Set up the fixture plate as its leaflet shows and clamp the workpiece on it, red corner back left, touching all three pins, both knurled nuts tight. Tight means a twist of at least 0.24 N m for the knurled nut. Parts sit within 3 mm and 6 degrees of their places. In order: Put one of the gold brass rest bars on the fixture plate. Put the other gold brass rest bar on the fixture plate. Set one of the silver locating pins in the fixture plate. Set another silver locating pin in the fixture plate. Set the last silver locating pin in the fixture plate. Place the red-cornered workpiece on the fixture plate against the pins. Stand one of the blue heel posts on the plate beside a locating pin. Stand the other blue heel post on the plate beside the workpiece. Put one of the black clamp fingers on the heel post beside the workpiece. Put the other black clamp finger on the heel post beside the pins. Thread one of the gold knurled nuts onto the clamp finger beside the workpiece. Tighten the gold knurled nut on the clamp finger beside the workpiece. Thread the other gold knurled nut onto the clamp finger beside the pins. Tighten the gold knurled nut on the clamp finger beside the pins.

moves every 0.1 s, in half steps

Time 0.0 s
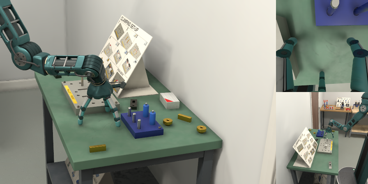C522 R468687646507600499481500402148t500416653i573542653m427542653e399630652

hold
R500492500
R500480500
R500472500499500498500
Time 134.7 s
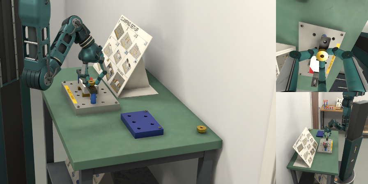C522 R454665683500600500400500497028t500478651i520511651m481511651e413641630

hold
hold
R500496500500526500500
R500496500500546500500
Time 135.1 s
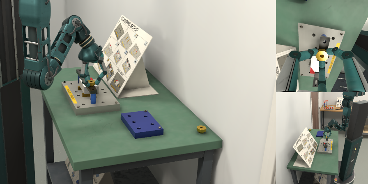C522 R454665683500600500400500505028t500478651i520511651m480511651e413642632

R500496500500534500500
R500496500500514500500
hold
hold
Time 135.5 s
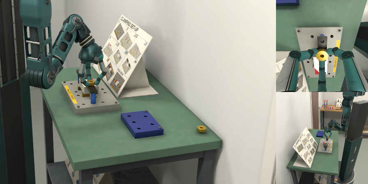C522 R454665683500600500402500519028t500478651i520511651m480511651e414642634

Rt500511495i486491493m514491493
Rt500501500i499500500m501500500
Rt500499500i501500500m499500500
R500498500t500499500i501501500m499501500
Rt500498499i501501499m499501499
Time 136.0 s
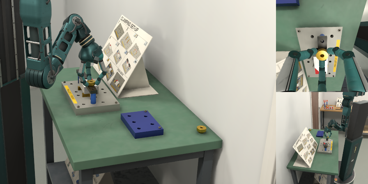C522 R454665683500600501402500520033t500475652i522513652m478512652e414642634

hold
Rm499501499
hold
R500498500498494501500t500496501i504502501m496502501
R500494500498480501500t500495501i505503501m495503501
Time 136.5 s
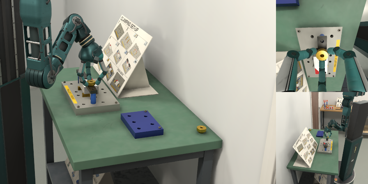C522 R454665683500600500402500519037t500474651i523513651m477513651e415642634

R500484500500470500500t500495501
R499474498500464500500t500497501
R510472493505472496500t500499501i500500501
R528478484512490488500
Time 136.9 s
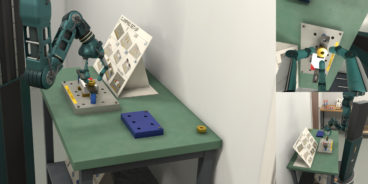C522 R455660682501600501400501496046t500469652i527516652m473516652e414642633

R546484476517504480500
R558490468521510473500
R564494466520512472500
R566496465519512468500
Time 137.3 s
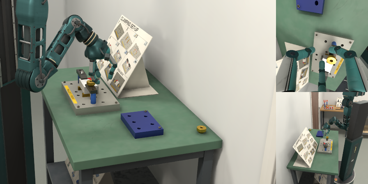C522 R467658677519597515402518502046t500469653i527515653m473516652e407641624

R566498467516510467500
R566500467514510466500
R565502468511512465500
R565504468511512465500
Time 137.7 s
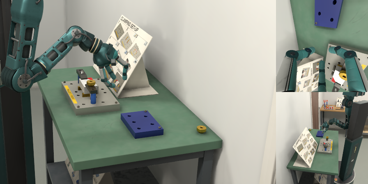C522 R482657670543588522410541513046t500469653i527515653m473516652e397638618

R565502468509512466500
R566502467508512464500
R570504466507512465500
R576504465504514470500
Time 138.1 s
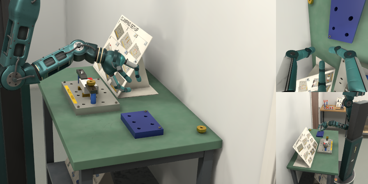C522 R497657662565573522424561523046t500469653i527515653m473516652e391637620

R586502463501516476500
R595502457498516486500
R598500456497516497500
R600498455496516511500
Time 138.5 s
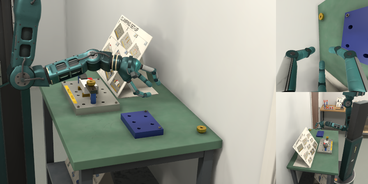C522 R517657653574566514434568531046t500469653i527515653m473516652e401640629

R593498458496514521500
R585498464495512528500
R579498466495512535500
R577500467496510537500
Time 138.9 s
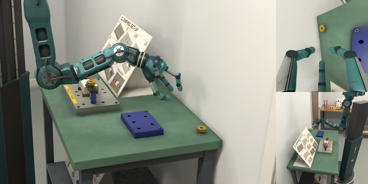C522 R536657645561579506425555536046t500469653i527515653m473516652e425641636

R577504467498510536500
R577510467500510535500
R575520466500510535500
R571532467500512535500
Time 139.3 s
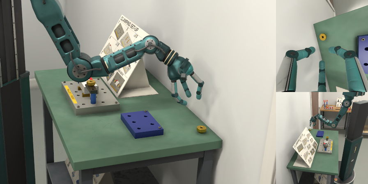C522 R552660637537593502415533541046t500469653i527515653m473516652e452633638

R561548474502512534500
R546562480502510534500
R529564487502510530500
R515556494501508522500
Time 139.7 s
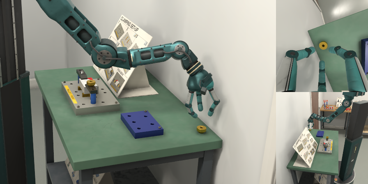C522 R561673633512599501413510548046t500469653i527515653m473516652e473619637

R504540498498504512500
R500520500500502504500
hold
hold
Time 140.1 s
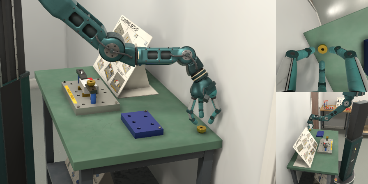C522 R562678632506600501414505550046t500469653i527515653m473516652e477614637

hold
hold
hold
R498502501
hold
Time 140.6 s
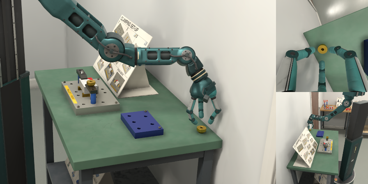C522 R562678633507600501414505550046t500469653i527515653m473516652e477614637

R500500500
hold
hold
R500520500
R500540500t500503500i496498500m501499501
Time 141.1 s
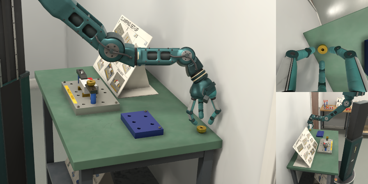C522 R562680633507600501414505550046t500469653i527515653m473516652e477614637

R501546502t500505500i495497500m503498501
R503538501t500505500i496498499m504498500
R502522499m505497500
Rt500503499i495497498m505497498
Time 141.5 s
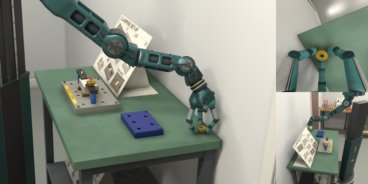C522 R562688633506600501414505550036t500474653i522513652m476514653e480611637

Rt500501500i499500500m502499500
Rt500503500i498499500m502499500
Rt500503499i496498499m504498499
Rt500512495i484491493m515491493
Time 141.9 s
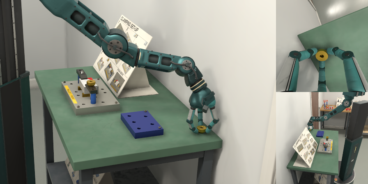C522 R562688633507600501414505550032t500476652i521512652m479512652e480611637

Rt500519490i476486485m524486486
Rt500520490i475485484m525486485
R500496500
R500490500499498498500t500520490i475485484m525486484
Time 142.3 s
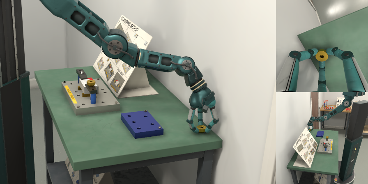C522 R562688632507600501414505550029t500477651i519511651m480512651e480611637

R500468500498494494500i474485483m526485484
R497446503498488490500t500521490i473485483
R488428507500482485500t500521489i473484482m527485483
R479420511498478481500t500522489
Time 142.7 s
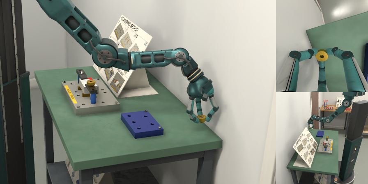C522 R561675634516599501410514541028t500477651i519511651m480511651e471620637

R467418519497476477500
R454422530496474476500
R439438541496474476500
R430456550498474475500
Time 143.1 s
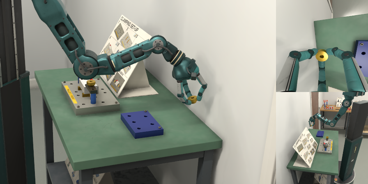C522 R550660641533594502408532523028t500478651i519511651m480511651e455631637

R423474553498474475500
R419488554498474475500
R420496556500476474500
R420500556500476474500
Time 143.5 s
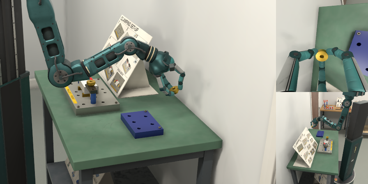C522 R534658653550586509413550505028t500478651i519511651m480511651e432640637

R419502554501474476500
R419502554501474478500
R416500558501474482500
R413500561502472488500
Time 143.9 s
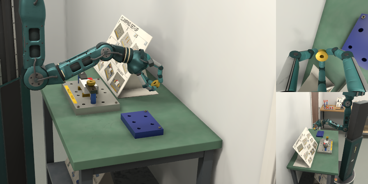C522 R516657665560578519423562489028t500478651i519511651m480511651e409641632

R413502561500472496500
R415502560500472500500
R417500560498470505500
R419500559496470511500
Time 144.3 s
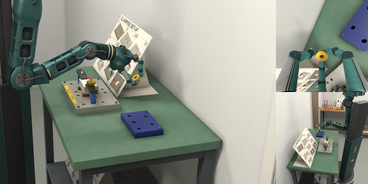C522 R497657679554578530426562472028t500478651i519511651m480511651e398639625

R422500557492472517500
R428500555489474520500
R431500553488474523500
R431500553488474523500
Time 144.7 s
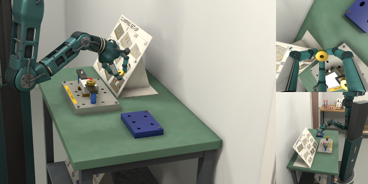C522 R481658690537587532426549453028t500478651i519511651m480511651e400639622

R431498553485474522500
R430498554483474520500
R428500555483474520500
R427500558482474519500
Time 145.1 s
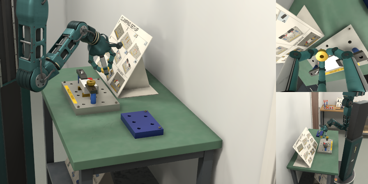C522 R465658702519595526431532435028t500478651i519511651m480511651e409641626

R427500558481474517500
R427500558479474518500
R425502558477474517500
R424506557477474512500
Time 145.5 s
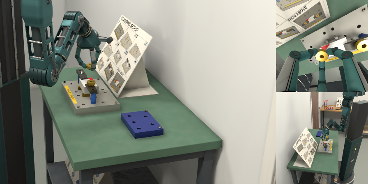C522 R449658714505599513443513419028t500478651i519511651m480511651e416641639

R439512546482480510500
R461518530488486507500
R480516515493492505500
hold
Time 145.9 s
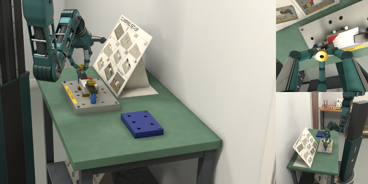C522 R441662719500600505451504413028t500478651i519511651m480511651e418640647

hold
R500498500500500500500
hold
R500500500
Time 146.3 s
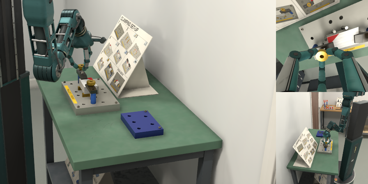C522 R441662719500600505451504413028t500478651i519511651m480511651e418640647

R502504499i472484481m527485483
R502506499
R500506500
R500506500
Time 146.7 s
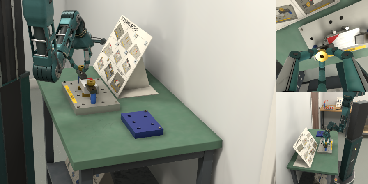C522 R441663719500600505451504413028t500478651i519511651m480511651e418641647

R500508500
R500508500
hold
hold
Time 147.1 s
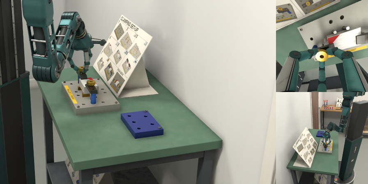C522 R441664719500600505451504413028t500478651i519511651m480511651e418641646

R500502500500540500500
R500502500500578500500
R500502500500594500500
R500502500500596500500
